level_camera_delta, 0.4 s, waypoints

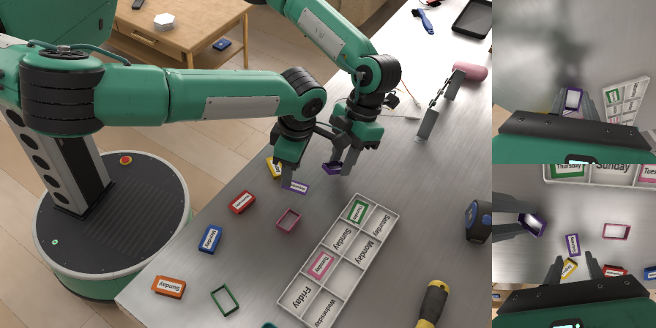R 85 684 564, 0 100 0, -40 0 -92, 44. L 194 698 594, -22 94 -27, 41 -16 -90, 30. Camera 727, -1 76 65, 100 1 0

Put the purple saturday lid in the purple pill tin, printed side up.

R500532499500501499500 L500500499500500500493
